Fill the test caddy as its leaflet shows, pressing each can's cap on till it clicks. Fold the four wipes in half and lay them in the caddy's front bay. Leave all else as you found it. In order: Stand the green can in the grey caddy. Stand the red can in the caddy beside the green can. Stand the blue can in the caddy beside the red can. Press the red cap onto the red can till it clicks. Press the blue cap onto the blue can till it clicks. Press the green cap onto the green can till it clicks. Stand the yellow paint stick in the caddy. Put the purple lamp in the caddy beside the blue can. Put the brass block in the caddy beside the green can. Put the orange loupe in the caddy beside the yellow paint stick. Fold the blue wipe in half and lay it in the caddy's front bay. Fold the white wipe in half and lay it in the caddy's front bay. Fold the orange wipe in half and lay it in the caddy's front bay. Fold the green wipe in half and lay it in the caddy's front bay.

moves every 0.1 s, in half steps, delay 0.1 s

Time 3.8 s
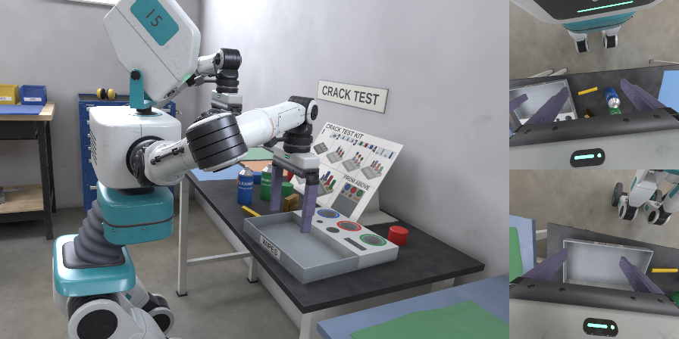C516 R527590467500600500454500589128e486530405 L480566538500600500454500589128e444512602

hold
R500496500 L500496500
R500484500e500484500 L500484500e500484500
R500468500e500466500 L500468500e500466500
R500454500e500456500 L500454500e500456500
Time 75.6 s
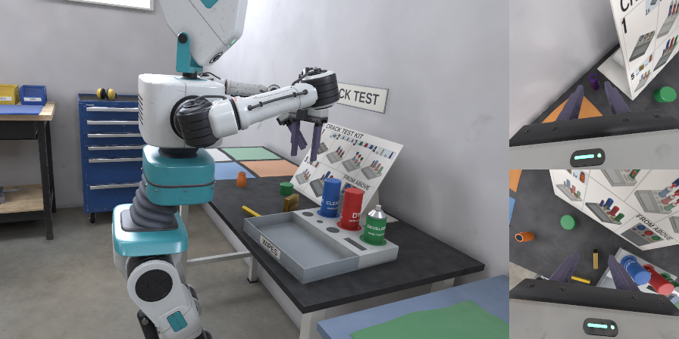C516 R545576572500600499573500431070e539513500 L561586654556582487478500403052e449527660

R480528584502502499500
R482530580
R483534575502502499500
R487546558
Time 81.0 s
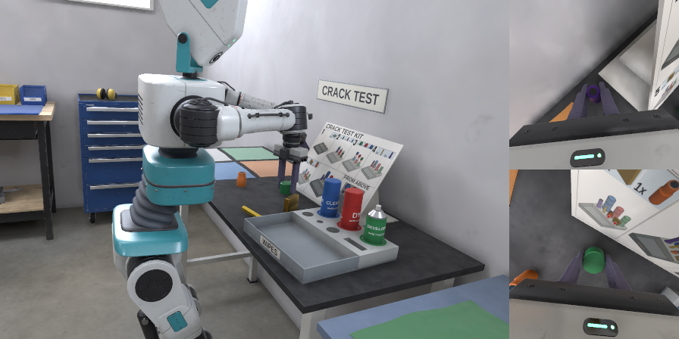C516 R539613598500600501571501429049e529534523 L574604651556582488478500402026e462534656

R500434500
R501426494
R503426488
R509432475498502501500
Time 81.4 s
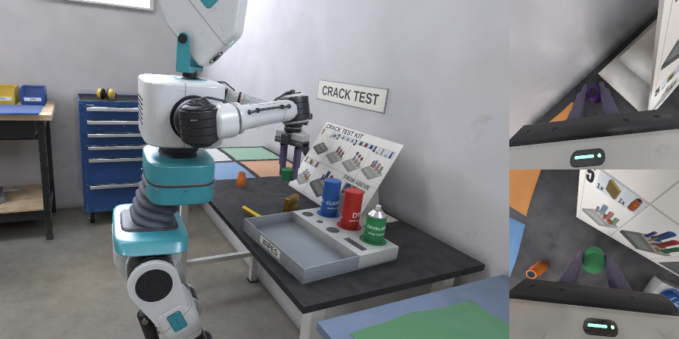C516 R539597596500600501571500429049e530526521 L574604651556582488478500402026e462534656

R513440462
R519448447500502500500e528460448
R523456436500504500500e530462438
R525460432
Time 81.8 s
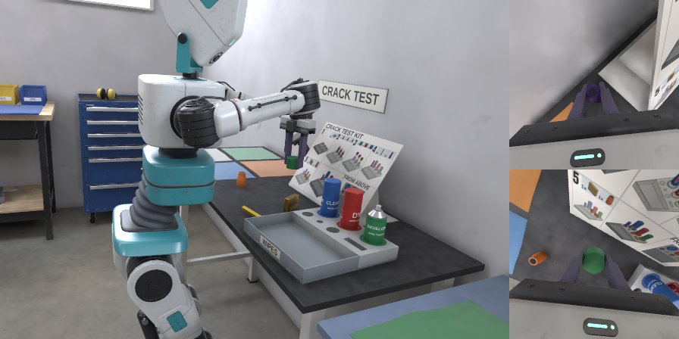C516 R543585585501600501569500428049e536517510 L574604651556582488478500402026e462534656

R526460429498502501500
R527462428498502501500
R527466428498504501500
R527472428
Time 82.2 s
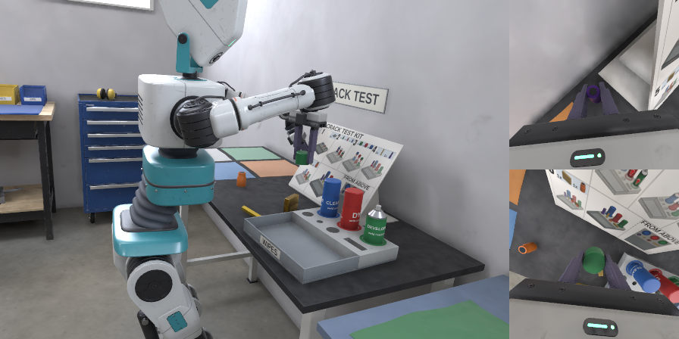C516 R549577570500600501568500426049e541512494 L574604651556582488478500402026e462534656

R530476428498504501500
R533486426498504501500
R535492424498504501500
R536496423498504501500
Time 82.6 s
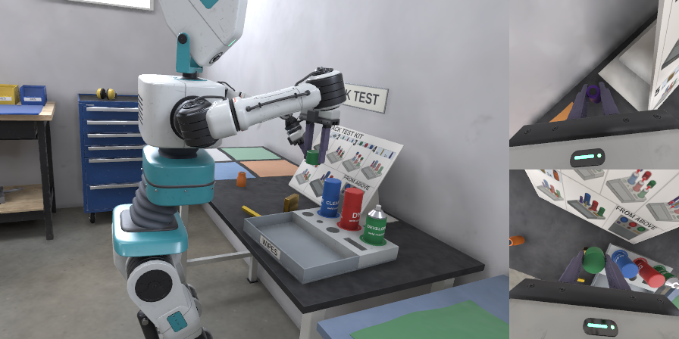C516 R556573553500600501566501425049e544511479 L574604651556582488478500402026e462534656

R536498423498504501500
R536500423498504501500
R538500422499504498500
R539500423499504498500
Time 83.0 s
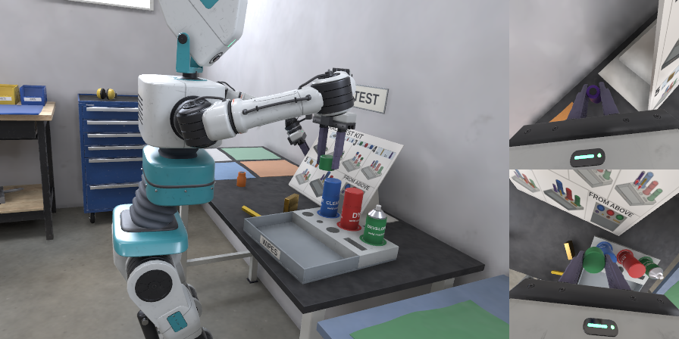C516 R565573536500600501563500423049e544513464 L574604651556582488478500402026e462534656

R537500425498504501500
R536500423498506501500e490504445
R536502423e487504444
R536500423500504500500e486506450
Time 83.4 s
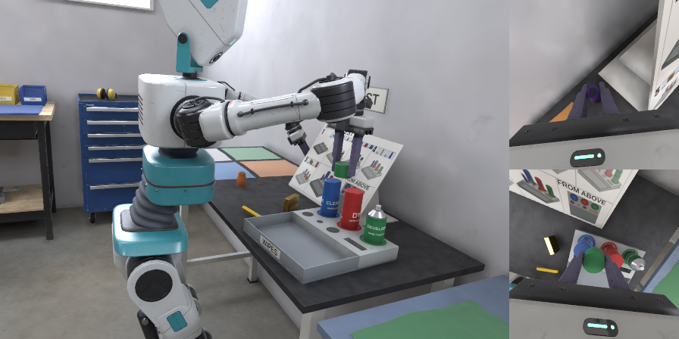C516 R573573519500600500561500421049e542514451 L574604651556582488478500402026e462534656

R538500422500506500500e486508453
R539500423
R537502425499504498500
R536506423497506500500
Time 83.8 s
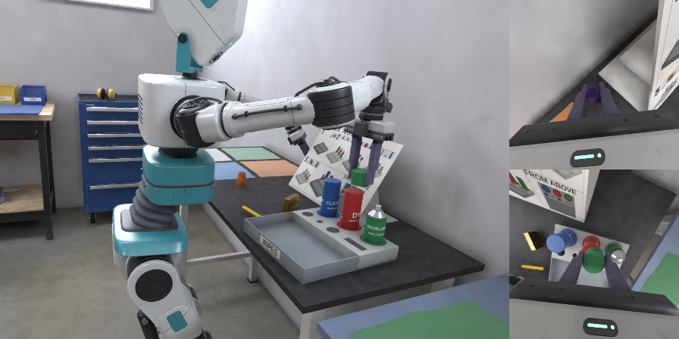C516 R581573502500600501558501418049e538516441 L574604651556582488478500402026e462534656

R536508426498508501500
R530514438500508500500
R523520454499506498500
R514524476
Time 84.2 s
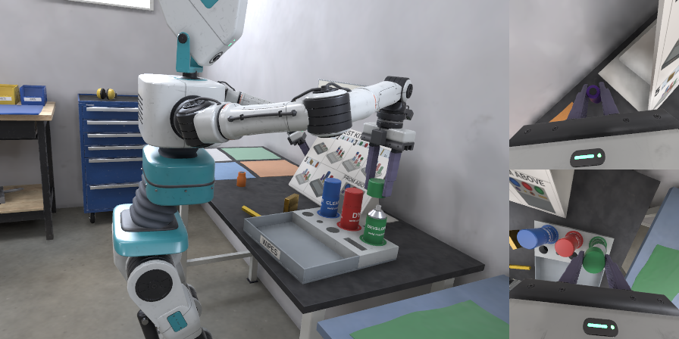C516 R588576488500600500553500415049e536519435 L574604651556582488478500402026e462534656

R505526493
R500516500
hold
R500500500
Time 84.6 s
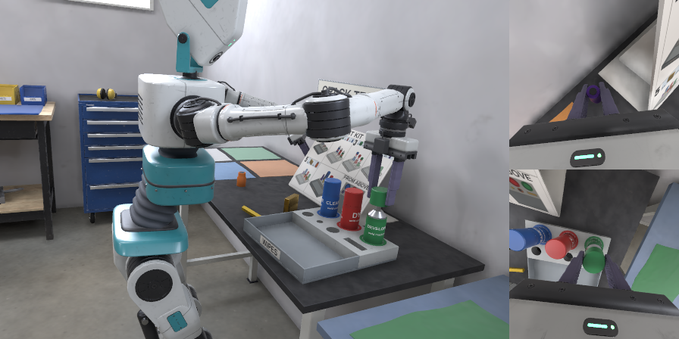C516 R589580488500600500553500415049e536521435 L574604651556582488478500402026e462534656

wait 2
R501504502
R501510502
R500512500
R500510500
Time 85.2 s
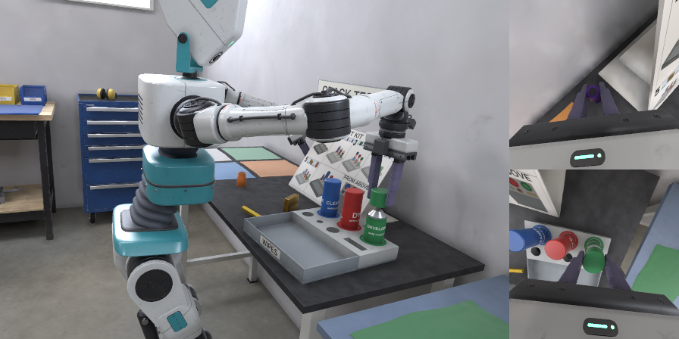C516 R589581488500600500553500415049e536521435 L574604651556582488478500402026e462534656

R500510500
R498512501
R498512501
R500512500
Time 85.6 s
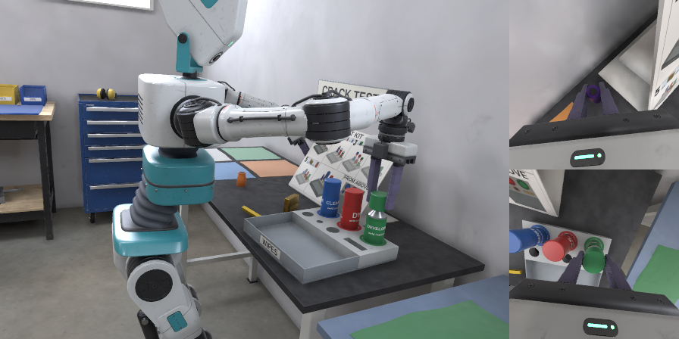C516 R589584488500600500553500415050e536522434 L574604651556582488478500402026e462534656

R500512500
R500510500500500500508
R500510500
R500512500
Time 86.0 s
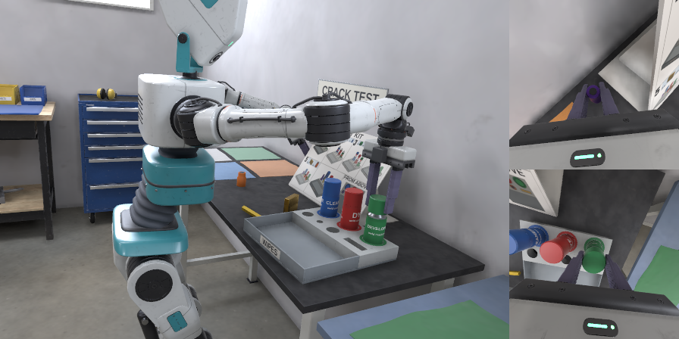C516 R589586488500600500553500415051e536523434 L574604651556582488478500402026e462534656

R500512500
R500512500
R500512500
R500512500
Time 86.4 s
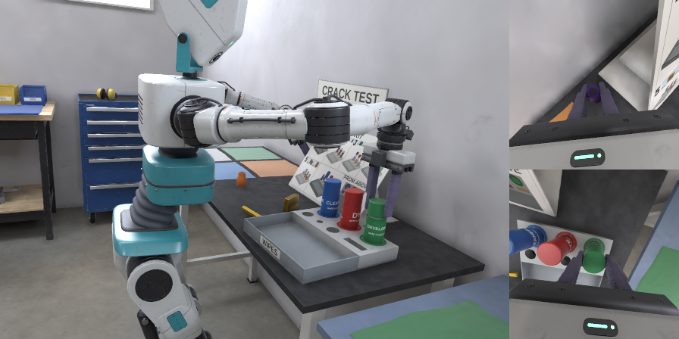C516 R589589488500600500553500415051e536524434 L574604651556582488478500402026e462534656

R500500500
hold
hold
R500500500
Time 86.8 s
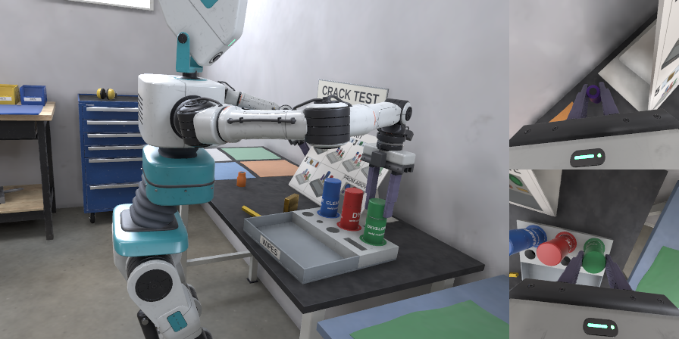C516 R589589488500600500553500415051e536524434 L574604651556582488478500402026e462534656

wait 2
R500502500500500500505
R500506500
R500512500
R500516500
R500520500
R500524500
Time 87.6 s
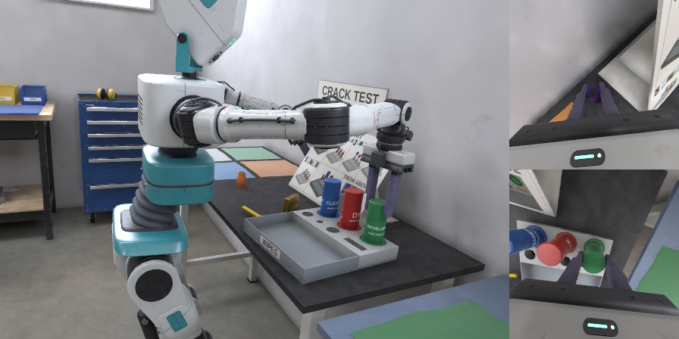C516 R589589488501600500553500415051e536524434 L573604651556582487478500402026e462534656

hold
R500524500
R500526500
hold
hold
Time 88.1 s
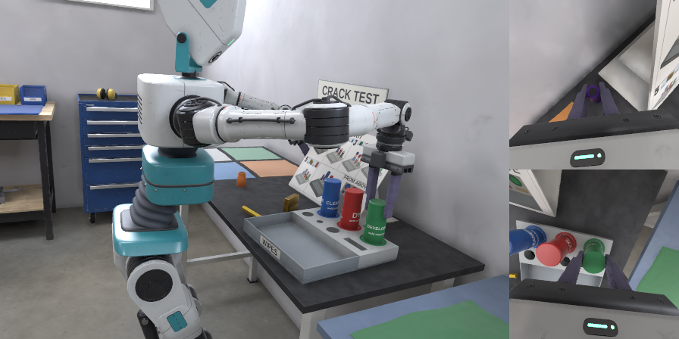C516 R589589488501600500553499415051e536524434 L573604651556582487478500402026e462534656

hold
R499526498
hold
hold
R500528500500500503500
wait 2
R502506499
R499506498
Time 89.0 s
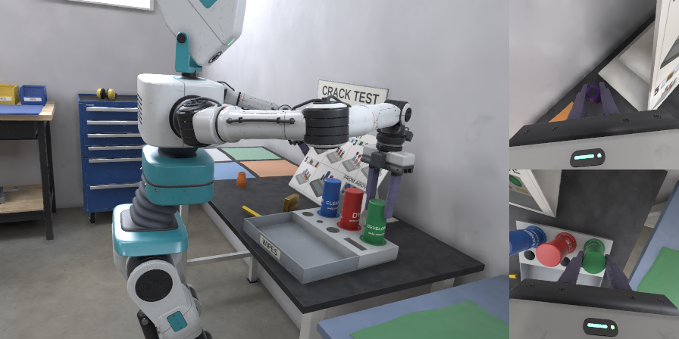C516 R589589488501600500553500415051e536524434 L573604651556582488478500402026e462534656

R499498498
R497490500
hold
hold
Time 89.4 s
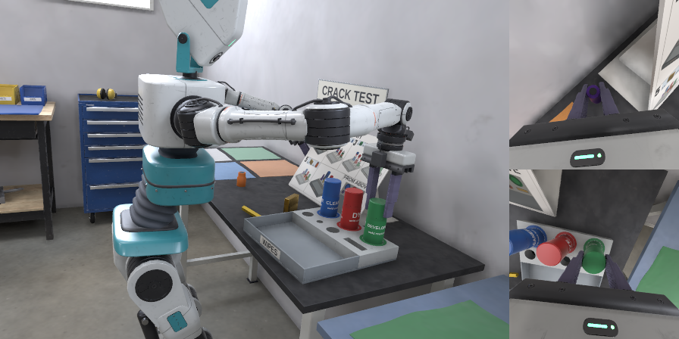C516 R589588488500600500553500415051e536524434 L574604651556582488478500402026e462534656

R500496500
hold
hold
R500504500
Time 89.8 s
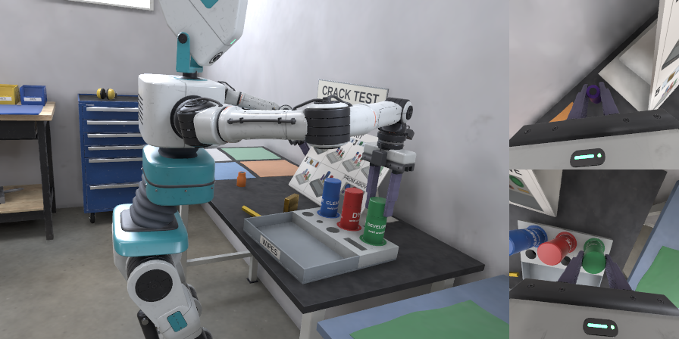C516 R589588488500600500553500415051e536524434 L574604651556582488478500402026e462534656

R500506500500500500519
R500504500
hold
hold
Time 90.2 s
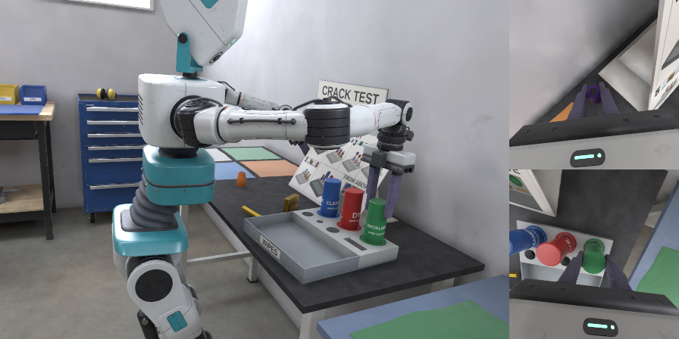C516 R589589488500600500553500415051e536524434 L574604651556582488478500402026e462534656

hold
hold
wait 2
R500498500
R500484500
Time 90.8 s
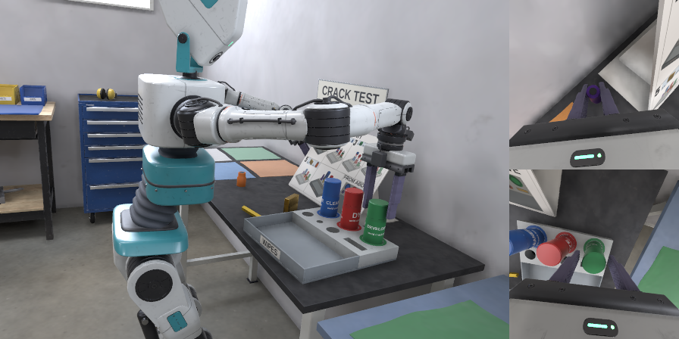C516 R589588488500600500553500415070e536524434 L574604651556582488478500402026e462534656

R500466500
R498448501
R494440502500496500500
R482448506504490499500
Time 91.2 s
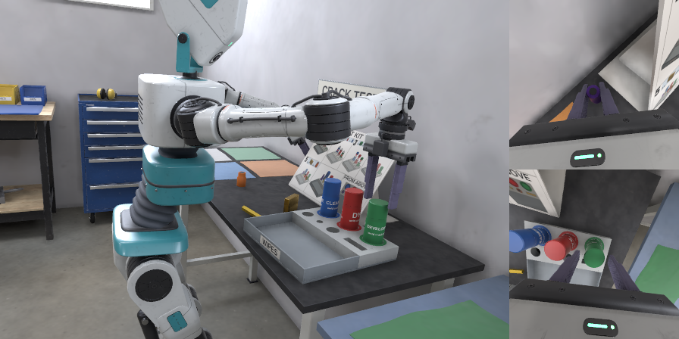C516 R588578488500600500554500416070e536521435 L574604651556582488478500402026e462534656

R471464512506482498496
R460484517509476495500
R452498523511472494495
R447504524511468494500
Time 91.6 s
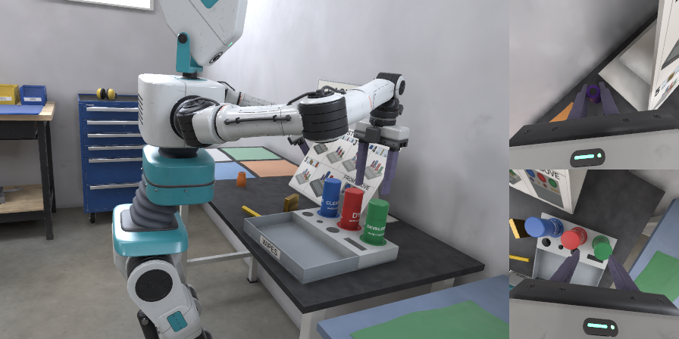C516 R580573492504600507568503427066e532521429 L574604651556582488478500402026e462534656

R446504525511468494495
R447506524512468496500
R447506524512468496497
R447504524512470496500
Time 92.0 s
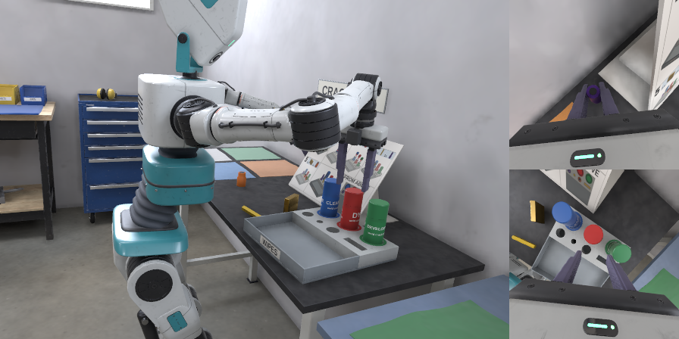C516 R568574497506598516584504446058e528524422 L574604651556582488478500402026e462534656

R447504524512470496500
R447504524512468493500
R446504525512468493495e477504477
R446504525512468496500
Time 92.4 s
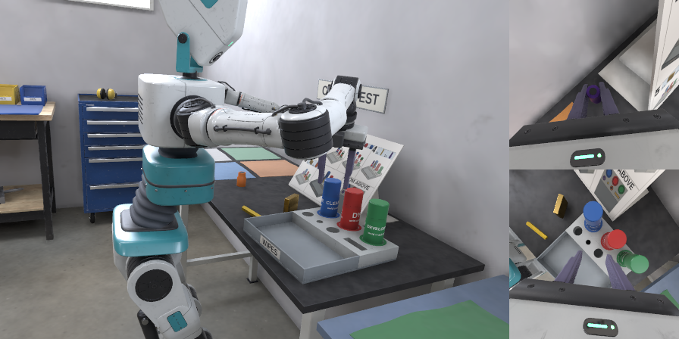C516 R556575502506596527595503468053e523526417 L574604651556582488478500402026e462534656

R446504525512468496500
R446506525512470496500
R446510525512470496496
R448518531514470499500
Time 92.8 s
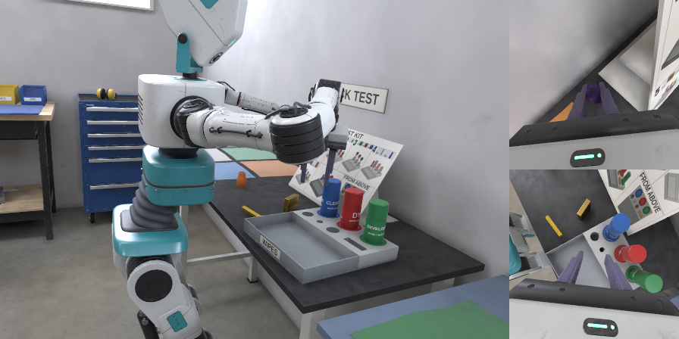C516 R544577508502593536600501491049e519528413 L574604651556582488478500402026e462534656

R449528535517470502500
R448536538517470505500
R448542541517470505496
R449544542517472505500
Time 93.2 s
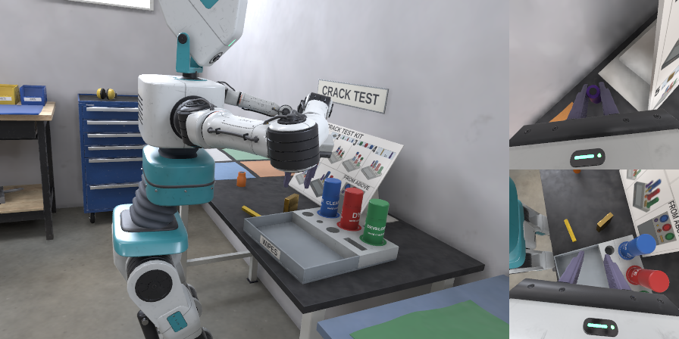C516 R533584516491588546599503515045e519531413 L574604651556582488478500402026e462534656

R449542542518472506500
R449542542518470506500
R448542541519470505497e520516515
R450542540518472504500e519516518
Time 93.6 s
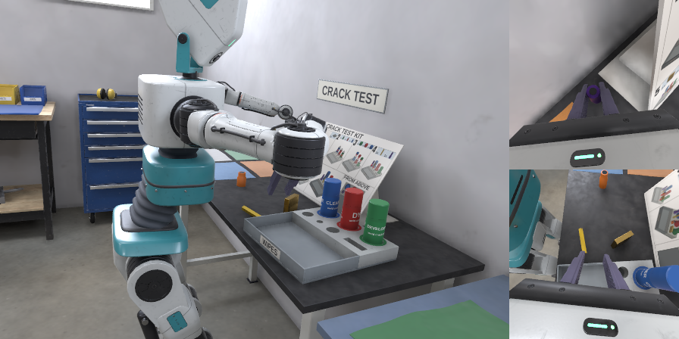C516 R521594526476581554593503537042e523535416 L574604651556582487478500402026e462534656

R450542540517474505500e525522526
R454538536515474506500
R462532530514478504500
R470524521510484503500
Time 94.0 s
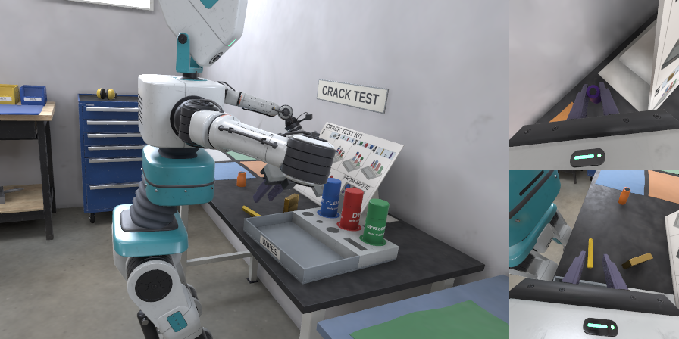C516 R511602534462573557584501554042e528540422 L574604651556582488478500402026e462534656

R478516515507490502497
R489508509506494501497
R497502502502498499497
hold
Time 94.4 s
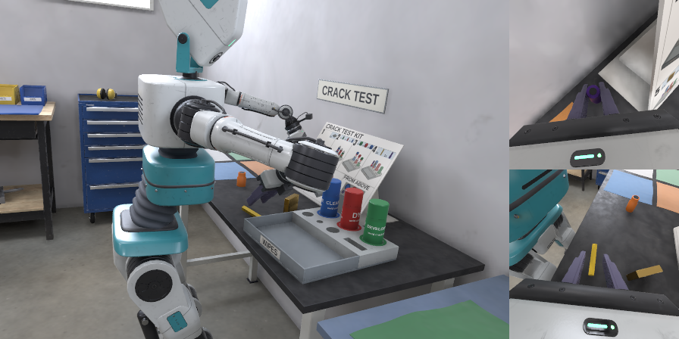C516 R508605536459571557581500559039e529543423 L574604651556582488478500402026e462534656

hold
hold
hold
R500516500
R500534500501500502497
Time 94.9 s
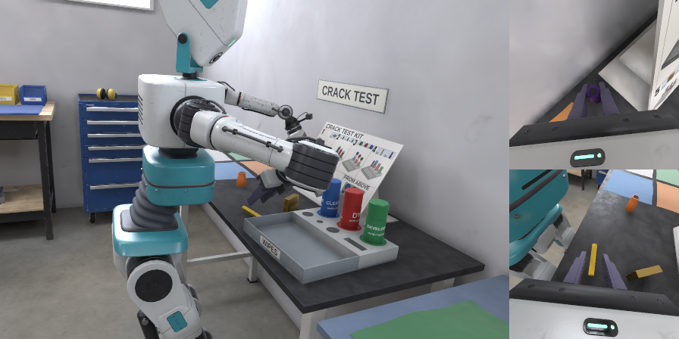C516 R508606536459571557581500559039e530543424 L574604651556582488478500402026e462534656

R501540502
R501538502
R500530500
R502522499
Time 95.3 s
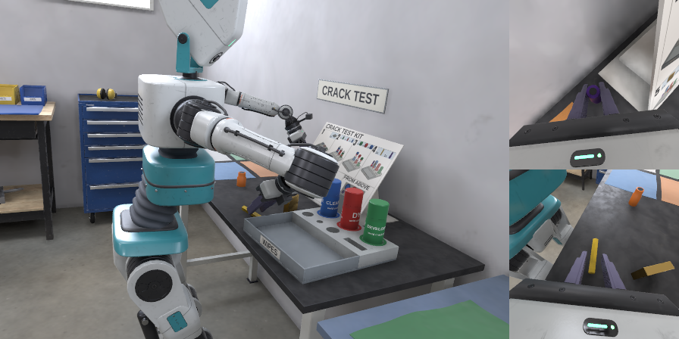C516 R508614536458570557581500559036e530547425 L574604651556582488478500402026e462534656

R502514499
R500508500
R500504500
R500502500
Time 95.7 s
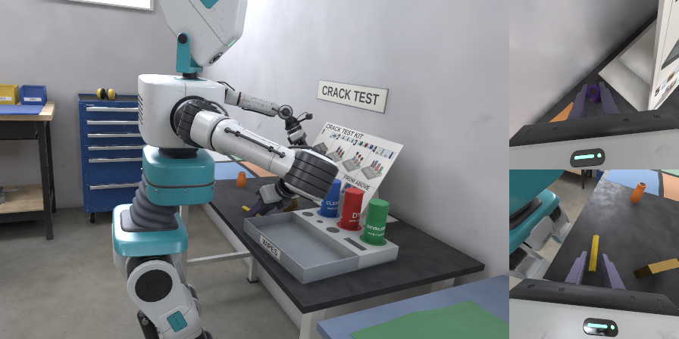C516 R508616536458570558581500559036e530547425 L574604651556582488478500402026e462534656

hold
hold
R500500500498500501496
hold
hold
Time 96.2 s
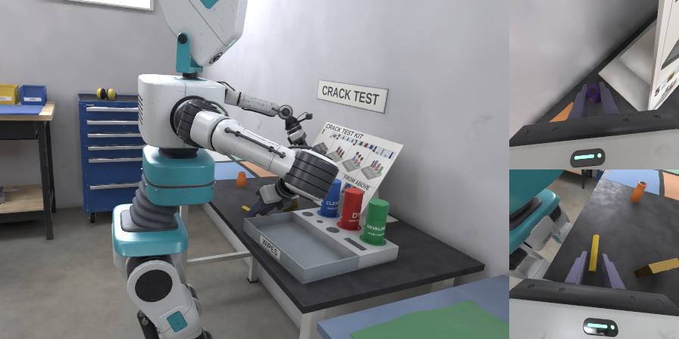C516 R508616536458571557581501559032e530547425 L574604651556582488478500402026e462534656

R500500500500500500496
hold
R500500500500500500496
hold
